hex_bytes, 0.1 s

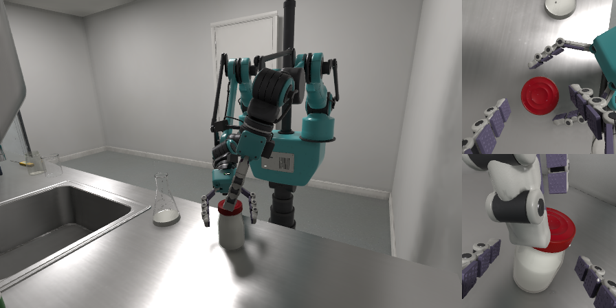R -13 328 532, 6 44 -90, -100 0 -7, 104. L -5 251 521, -34 94 5, 15 0 99, 86. Camera 387, -1 28 96, 100 4 0

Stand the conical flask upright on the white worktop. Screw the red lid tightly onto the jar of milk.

8007FC70C8008008001AE800800724800800800435
